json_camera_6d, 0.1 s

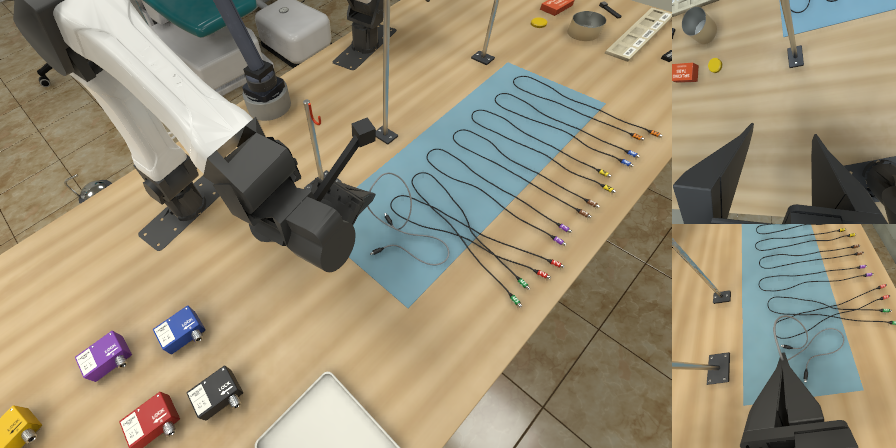R 51 -41 580, 58 2 81, 69 51 -51, 0. L 242 -548 887, 50 67 55, -82 56 7, 75. Camera 568, -10 -55 -83
{"right": {"position": [0.051, -0.041, 0.580], "rotation": [0.423, -0.863, -0.278, 0.695, 0.505, -0.511], "gripper": 0.000}, "left": {"position": [0.242, -0.548, 0.887], "rotation": [0.264, 0.488, -0.832, -0.824, 0.563, 0.069], "gripper": 0.075}}

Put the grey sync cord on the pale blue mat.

{"right": {"position": [0.054, -0.021, 0.609], "rotation": [0.441, -0.861, -0.252, 0.699, 0.506, -0.505], "gripper": 0.000}, "left": {"position": [0.242, -0.548, 0.887], "rotation": [0.264, 0.488, -0.832, -0.824, 0.563, 0.069], "gripper": 0.075}}
